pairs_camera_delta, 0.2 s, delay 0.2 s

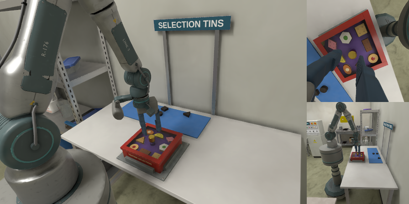R -30 124 802, 11 87 48, -97 21 -15, 44. Base. Camera 611, -11 -87 -48

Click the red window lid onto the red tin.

position x=-6 y=-50 z=-28 rotation rx=-0.1 ry=+0.0 rz=+0.1 | base forward=+0 left=+0 turn_left=+0.0
